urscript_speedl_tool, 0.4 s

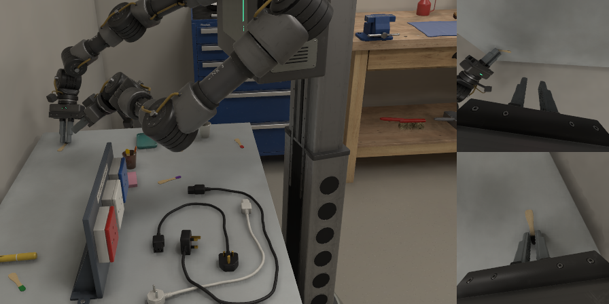R -578 738 1535, -5 87 -49, -99 0 10, 11. L -456 599 1333, -75 63 21, -28 -1 -96, 24. Base. Camera 753, -1 46 89, 100 2 0

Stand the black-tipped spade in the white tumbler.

speedl(in_tool([0.034, -0.073, -0.095, 0.01, 0.08, 0.27]), a=5) # right
rq_move(235) # right
speedl(in_tool([0.000, 0.000, 0.000, 0.00, 0.00, 0.00]), a=5) # left
rq_move(198) # left
set_base([0.000, 0.000, 0.000])
